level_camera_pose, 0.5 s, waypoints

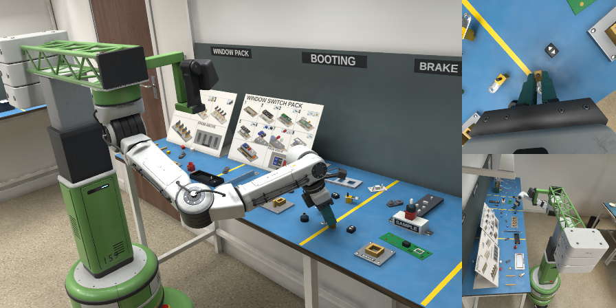R 234 696 1145, 35 94 6, 16 0 -99, 15. Base. Camera 1581, -4 37 93, 100 10 0
R559674536535594506516500401015 B500500500

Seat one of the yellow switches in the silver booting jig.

R554656542535593506516500401000
